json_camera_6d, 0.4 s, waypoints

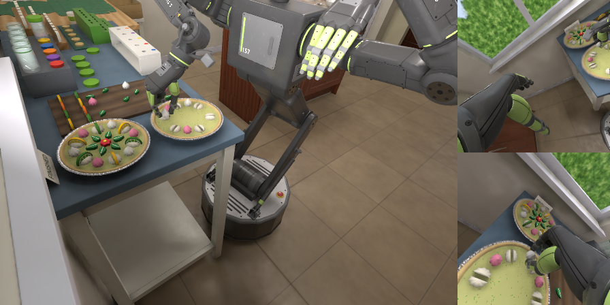R -183 -116 703, -10 73 67, -81 33 -48, 10, tips 15 28 125, 16 62 126, 7 44 67, -10 41 59, -22 41 54. L 193 -189 515, -8 73 68, 69 -45 57, 96, tips 15 12 123, 21 -106 124, 4 -106 125, -13 -107 122, -28 -104 102. Base. Camera 1339, 8 -73 -68
{"right": {"position": [-0.183, -0.116, 0.703], "rotation": [0.578, 0.593, -0.560, -0.810, 0.335, -0.482], "gripper": 0.010, "thumb": [0.015, 0.028, 0.125], "index": [0.016, 0.062, 0.126], "middle": [0.007, 0.044, 0.067], "ring": [-0.010, 0.041, 0.059], "little": [-0.022, 0.041, 0.054]}, "left": {"position": [0.193, -0.189, 0.515], "rotation": [-0.724, -0.509, 0.466, 0.686, -0.452, 0.570], "gripper": 0.096, "thumb": [0.015, 0.012, 0.123], "index": [0.021, -0.106, 0.124], "middle": [0.004, -0.106, 0.125], "ring": [-0.013, -0.107, 0.122], "little": [-0.028, -0.104, 0.102]}, "base": [0.000, 0.000, 0.000]}

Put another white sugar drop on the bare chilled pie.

{"right": {"position": [-0.183, -0.106, 0.711], "rotation": [0.579, 0.593, -0.559, -0.809, 0.336, -0.482], "gripper": 0.000, "thumb": [0.016, 0.035, 0.123], "index": [0.016, 0.056, 0.124], "middle": [0.007, 0.044, 0.067], "ring": [-0.010, 0.042, 0.059], "little": [-0.021, 0.040, 0.054]}, "left": {"position": [0.194, -0.188, 0.514], "rotation": [-0.724, -0.509, 0.465, 0.685, -0.452, 0.571], "gripper": 0.096, "thumb": [0.015, 0.012, 0.123], "index": [0.021, -0.106, 0.124], "middle": [0.004, -0.106, 0.125], "ring": [-0.013, -0.107, 0.122], "little": [-0.028, -0.104, 0.102]}, "base": [0.000, 0.000, 0.000]}
